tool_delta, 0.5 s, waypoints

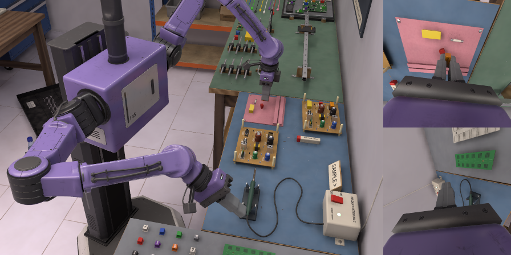R 116 795 706, 74 64 -18, -63 77 15, 0. L 288 894 1393, 0 100 0, 31 0 95, 12. Base. Camera 1748, -1 60 80, 100 1 0

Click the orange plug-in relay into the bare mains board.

R500500500500500500500 L474407488499500578489
